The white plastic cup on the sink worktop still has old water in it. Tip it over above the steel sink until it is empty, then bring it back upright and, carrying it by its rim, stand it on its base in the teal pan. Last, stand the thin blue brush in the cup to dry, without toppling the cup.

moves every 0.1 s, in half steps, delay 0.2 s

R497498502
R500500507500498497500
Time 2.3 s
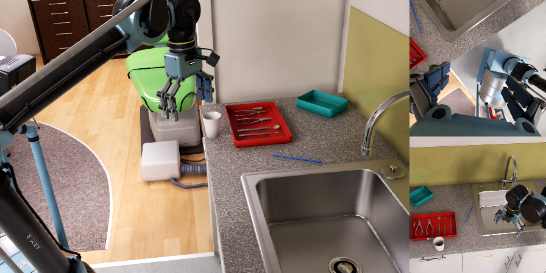C528 R482612499500600500435500424120

R501504514501494494491
R503508528502486489500
R508512541503478483488
R511518556504468478500
R514524571506462474487
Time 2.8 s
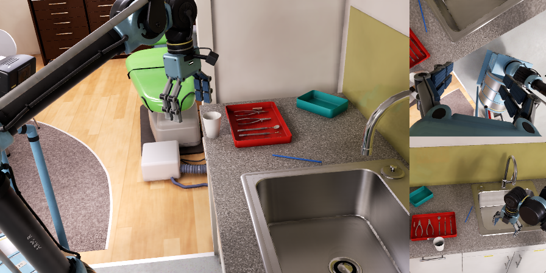C528 R483614504508600502443506418103

R516528580507456468500
R517530584507454465487
R517528584510452466500
R518528586510452466487
R518528586509452464500
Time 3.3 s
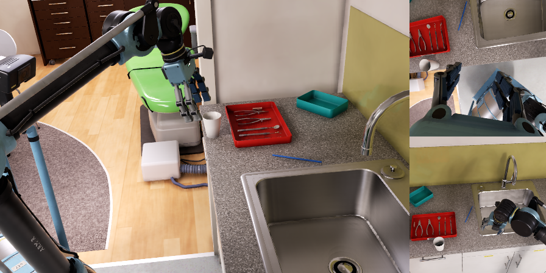C528 R488621524532594515483521404080

R518528586509452464487
R517528584510452466500
R517528584510454466488
R515528585509454464500
R515528585507452465490
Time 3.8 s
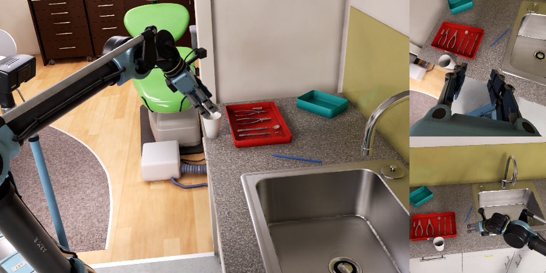C528 R493629547548579539532525409049

R516532587508454467500
R519534588508460470495
R517540589507468475500
R519544590504474482500
R517546584502484489500
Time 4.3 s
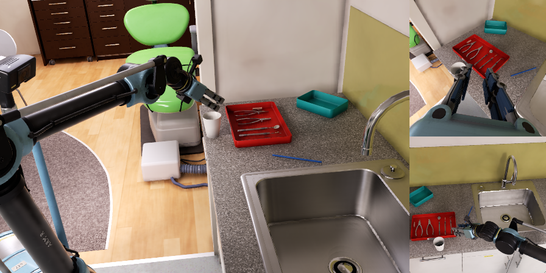C528 R498638570549562562569516430034

R516542573501492494500
R510534555
R504524536
R500512520
R499504508
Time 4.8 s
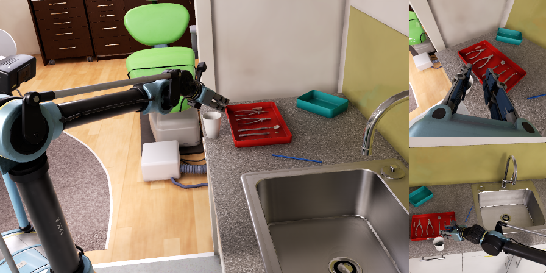C528 R502648586547558566576512436034

hold
hold
hold
hold
hold
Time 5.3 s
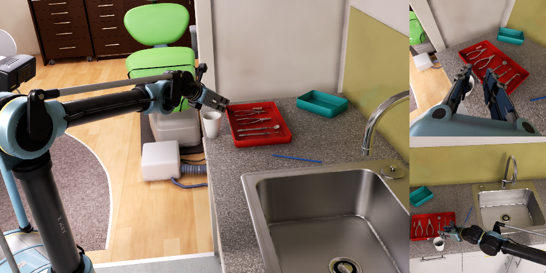C528 R502648587547558566576513436034

R496498505
hold
hold
hold
R496508505
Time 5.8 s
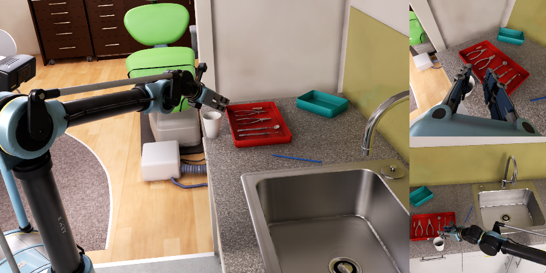C528 R502648587547558566576513436034

R498516511
R499528518
R498536524
R498540521
R497536517500498500500
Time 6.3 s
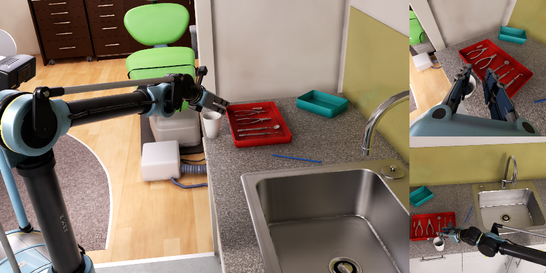C528 R502654590547558566576513436034

R497532510
R498528504
R498520501
R497512502
R497504502
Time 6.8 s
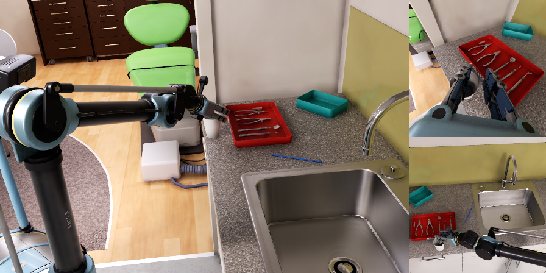C528 R503662592546558567576513436034

hold
R498500501498500501480
R497500502
hold
hold
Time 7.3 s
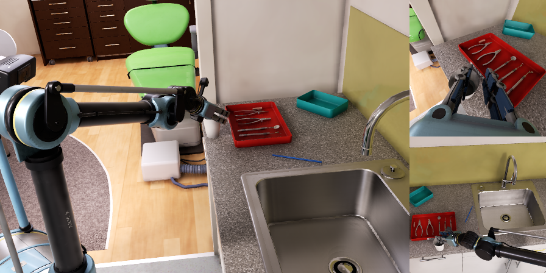C528 R503662592546559567576513436016

R498500501500500500492
hold
hold
hold
R497498502
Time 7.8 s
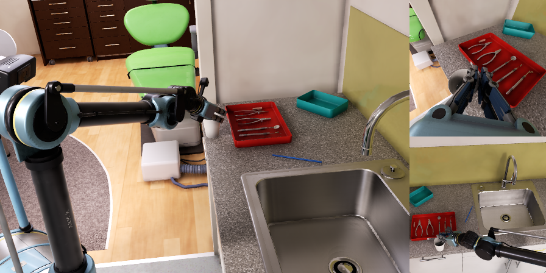C528 R503662592546559567576513436009

R497490502
R497482502
R498468501
R498454501
R501446494
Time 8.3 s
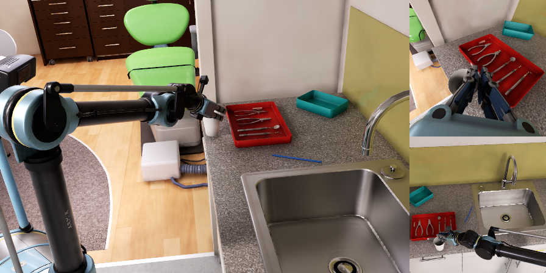C528 R502659592546559567576513436009

R505448489
R506460488
R504474492
R502486496
hold
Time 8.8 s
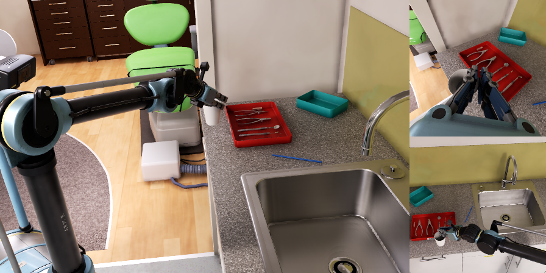C528 R504647590546559567576513436009

hold
hold
R501500492502502499500
R506500478500506500500
R515500459500508500500
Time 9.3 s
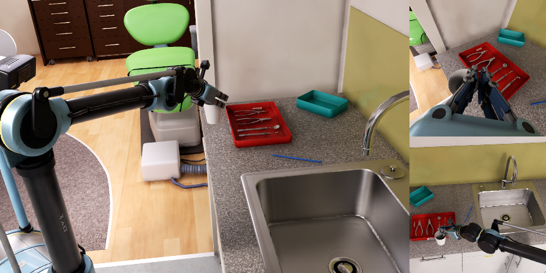C528 R505647589546558567576513436009

R522500442500512500500
R531500420499516498500
R540498405499520498500
R542498395500522500500
R545498391500522500500
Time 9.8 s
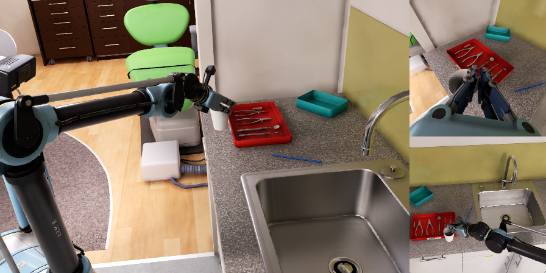C528 R512647571554558561568513427009

R546500390500522500500
R546500390500522500500
R545498388499524498500
R545498388497524500500
R545498388497524500500
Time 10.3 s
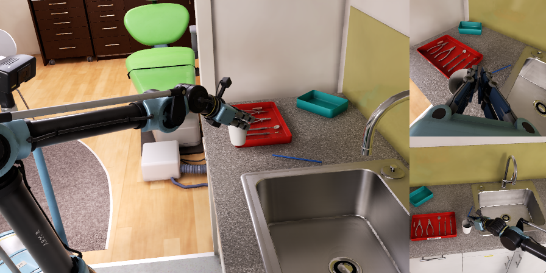C528 R525647541565558550553513416009

R546498390499524498500
R543498389500524500500
R546498390500522500500
R546498390494522499500
R547498392490520500500
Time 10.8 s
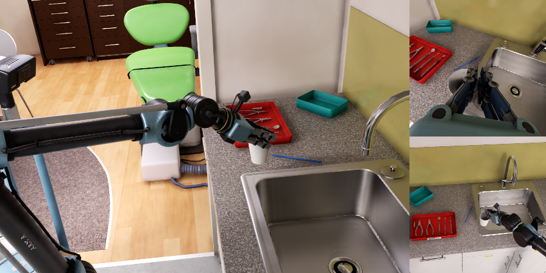C528 R537647511573558536535513407009

R550496395484518502500
R552496398476514505500
R554496404466508507500
R553496412460506509500
R550498426455504510500
